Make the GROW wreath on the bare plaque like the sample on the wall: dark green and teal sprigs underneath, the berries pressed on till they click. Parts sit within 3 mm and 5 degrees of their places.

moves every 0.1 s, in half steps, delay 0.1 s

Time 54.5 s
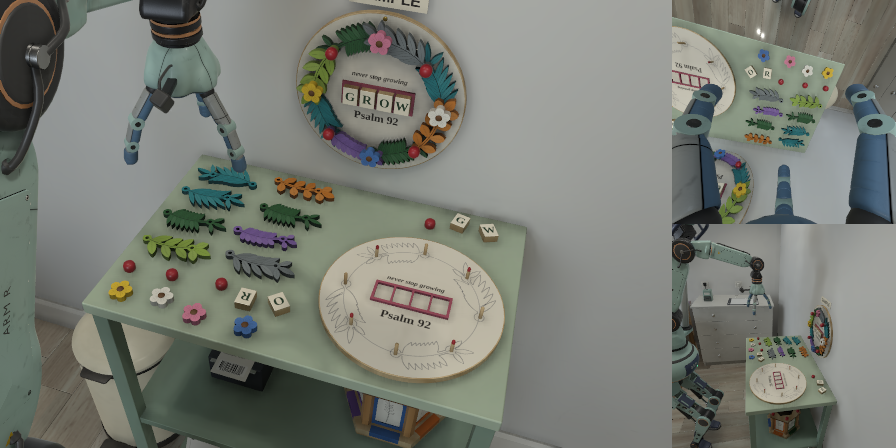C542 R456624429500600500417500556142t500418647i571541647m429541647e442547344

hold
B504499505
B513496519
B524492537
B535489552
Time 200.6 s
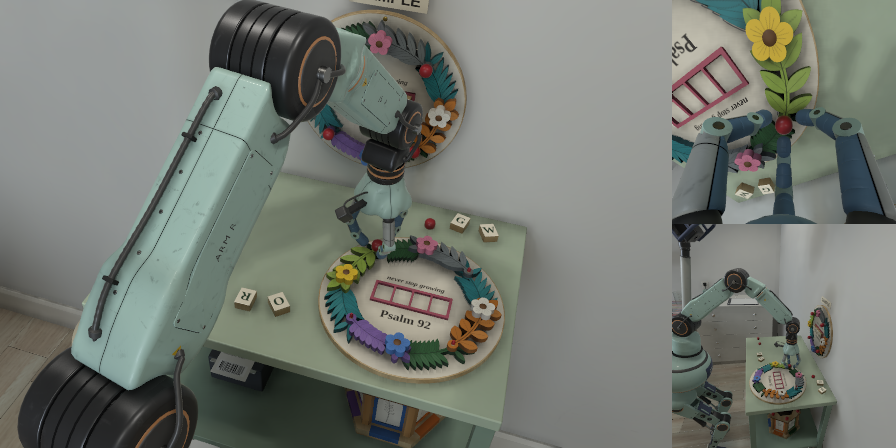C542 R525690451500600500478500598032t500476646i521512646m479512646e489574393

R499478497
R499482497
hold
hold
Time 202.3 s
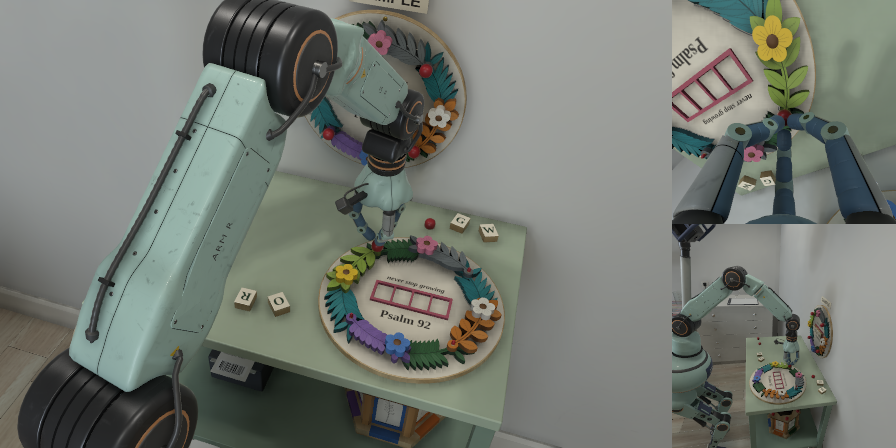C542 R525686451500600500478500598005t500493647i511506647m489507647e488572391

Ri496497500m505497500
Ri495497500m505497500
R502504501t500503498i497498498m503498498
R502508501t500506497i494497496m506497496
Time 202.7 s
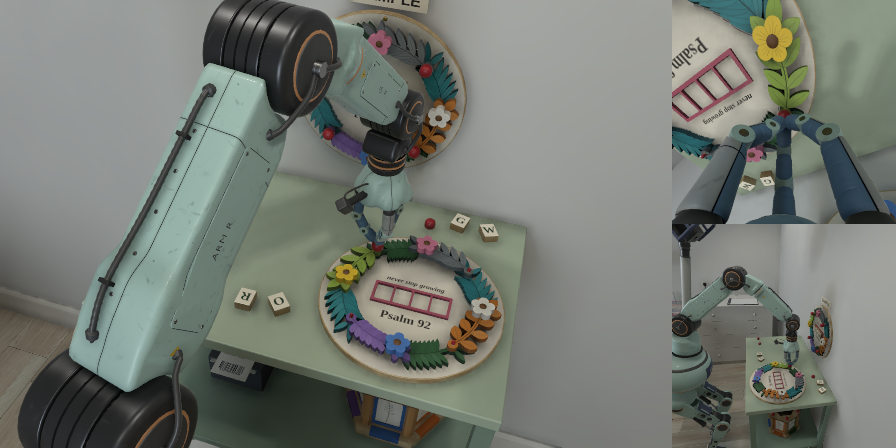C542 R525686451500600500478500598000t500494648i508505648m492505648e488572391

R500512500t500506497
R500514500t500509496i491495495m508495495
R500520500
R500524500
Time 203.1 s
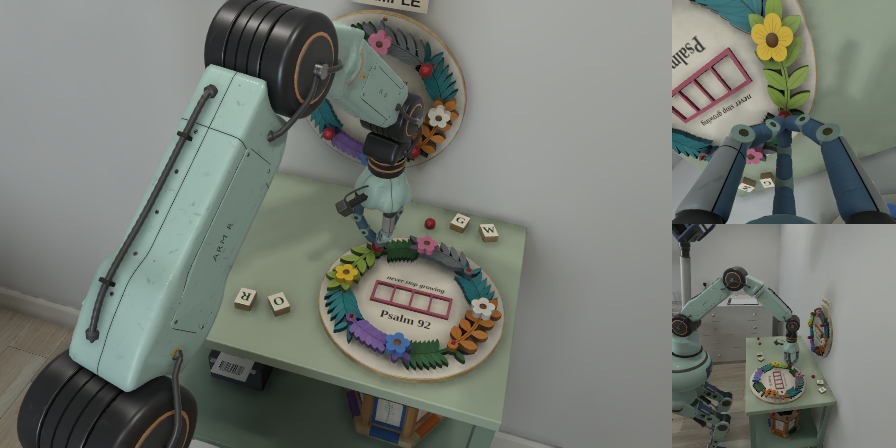C542 R525687451500600500478500598000t500495647i508505647m493505647e488572392

R500528500
R500532500
R500534500
hold
hold
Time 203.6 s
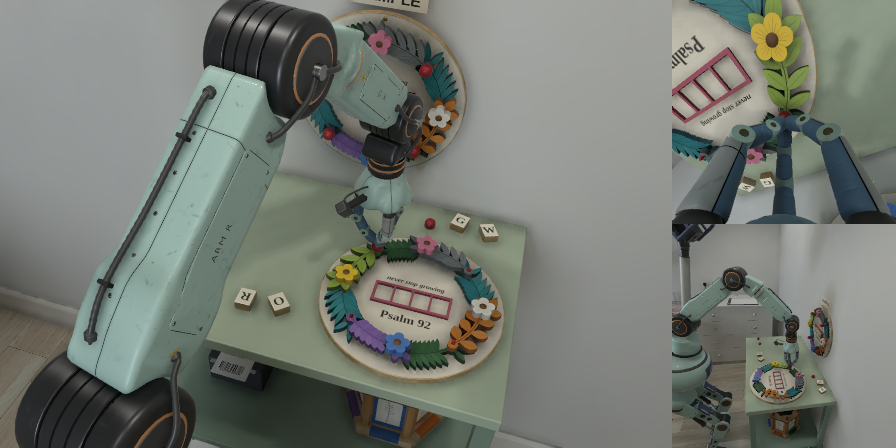C542 R525687451501600501478499598000t500495647i508505647m493505647e488573392

R500524500t500506497i493496496m506496496
R500512500t500496499i501500499m499500499
R500506500t500485501i509505500m490505500
R500498500t500487499i512506500m488506500
Rt500483500i511506501
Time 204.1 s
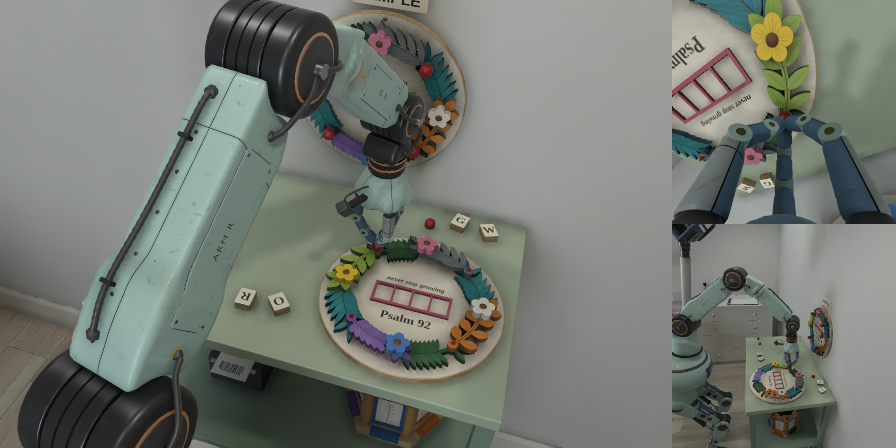C542 R525687451500600500478500598003t500491646i509506646m491505646e488573392

R500496500t500492500
hold
hold
hold
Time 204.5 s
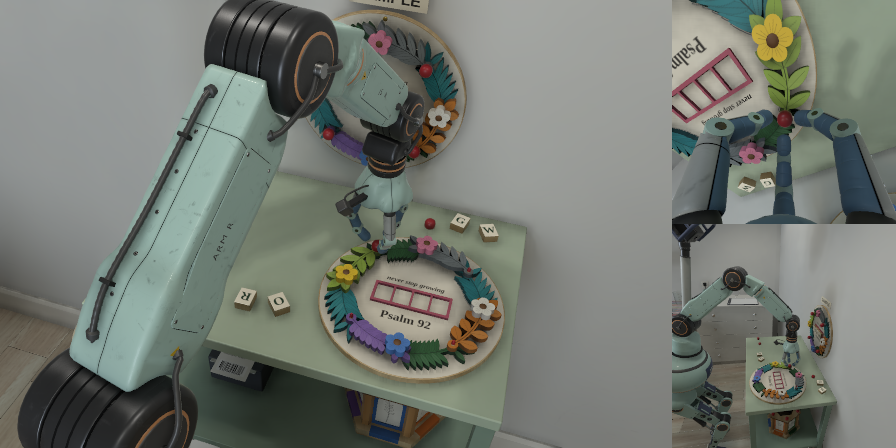C542 R525687451500600500478500598029t500476647i519511647m481511646e488572391

hold
R500506500
R500510500
R500514500
R500514500
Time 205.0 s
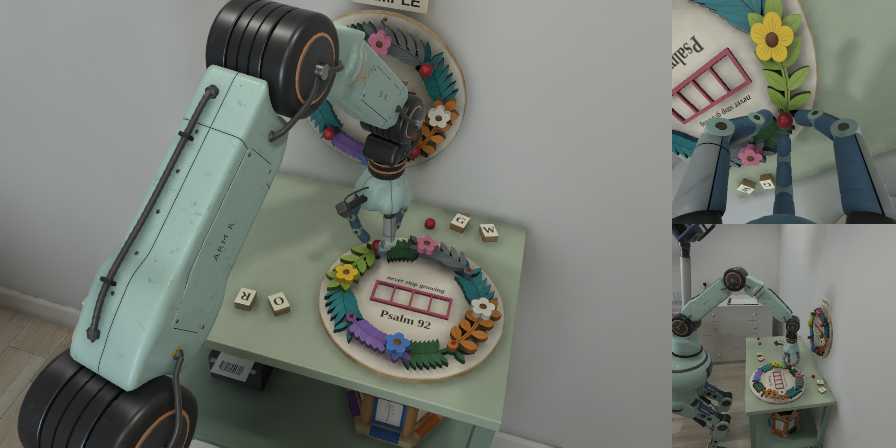C542 R525688451500600500478500598029t500476647i520511647m481511646e488573392

R500512500
R500508500
R500504500
hold
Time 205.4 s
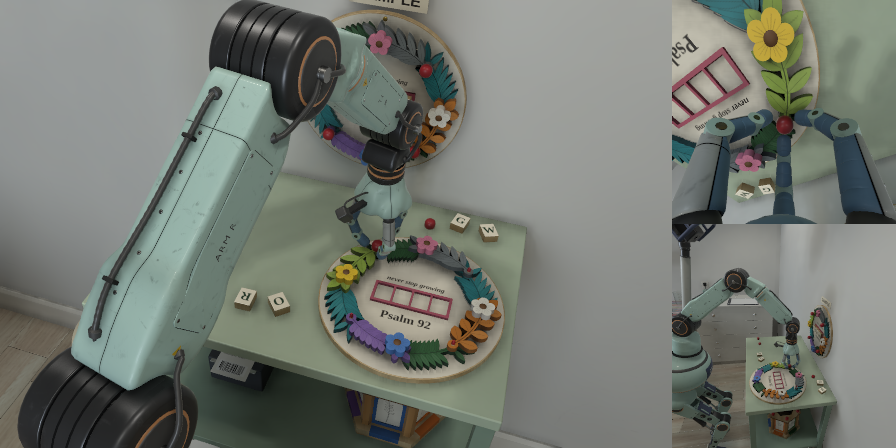C542 R525690451500600500478500598029t500476647i520511647m481511646e489574393

hold
Rt500513500i490494500m510494501
Rt500503499i497498499m503499499
Rt500505500i496498500m503498500
Rt500503499i497498499m503498499
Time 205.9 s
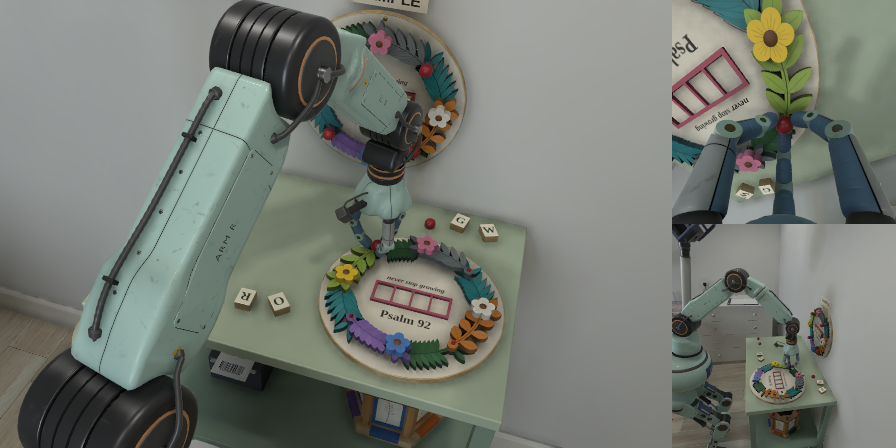C542 R525690451500600500478500598019t500483647i516509647m485509647e489574393

Rt500505499i495497499m505497499
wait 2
Ri496498498
hold
R500496500
R500494500
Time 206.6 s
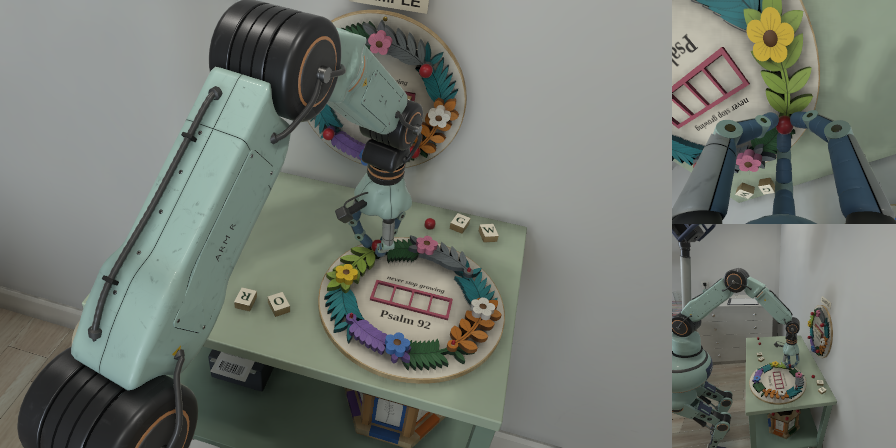C542 R525690451500600500478500598017t500484647i515509647m485508647e489574393

R500490500
R500490500
R500494500
R500498500
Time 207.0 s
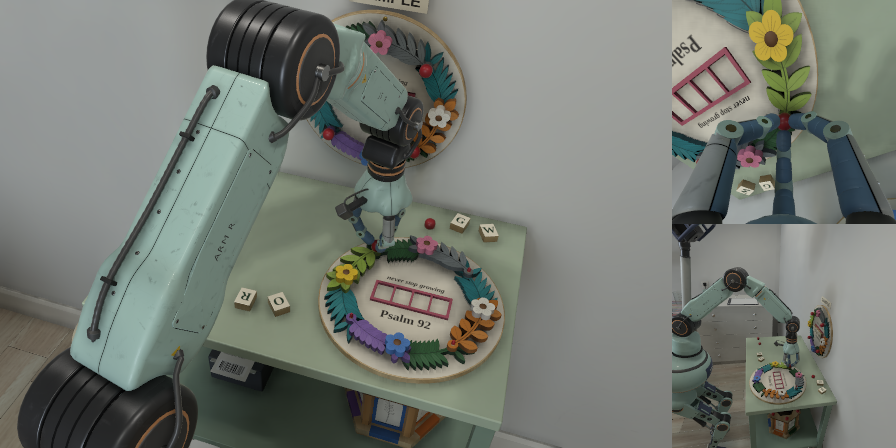C542 R525689451500600500478500598012t500486646i512508646m488507646e488573392

hold
Rt500501500
hold
Ri499499500
hold
R497492498i500499500
R492478498t500496500i503501500m497502500
R468472496t500492501i506504501m494504501
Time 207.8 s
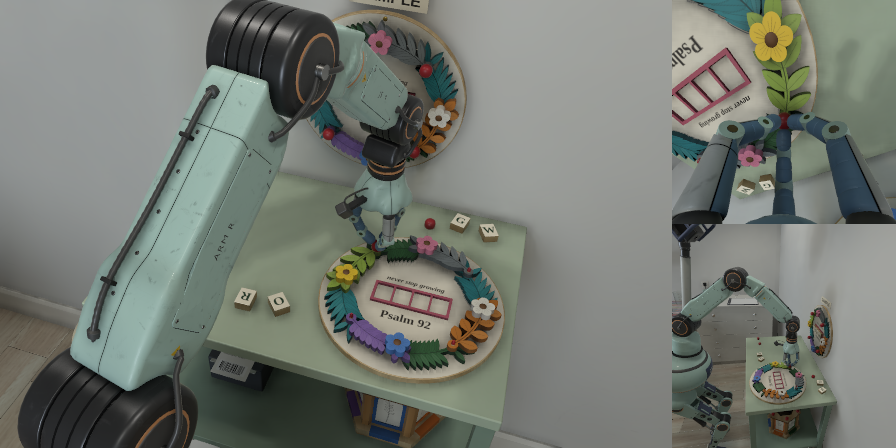C542 R525688451500600500478500598009t500488646i511507646m489506646e488573392

R431474491t500492501i507504501m493504501
R402482486
R391490485
R389496486t500499500
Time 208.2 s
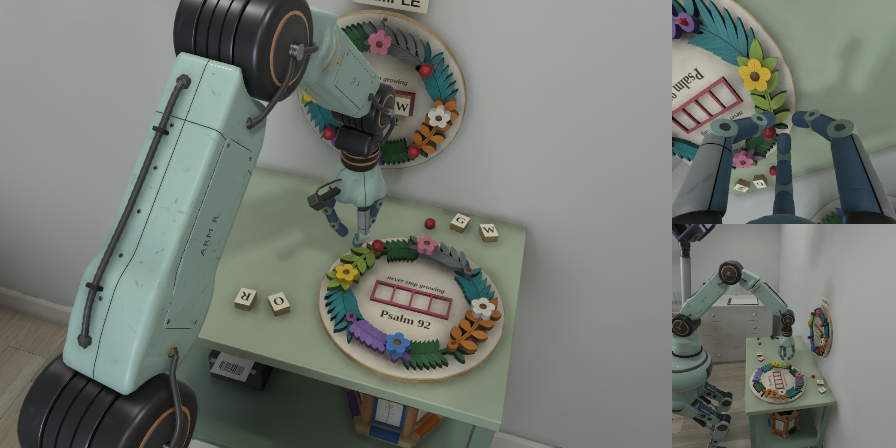C542 R512682449501600500478500598024t500480647i517510647m483510647e480565388

R385498484
R387500485
R387504485
R385506484
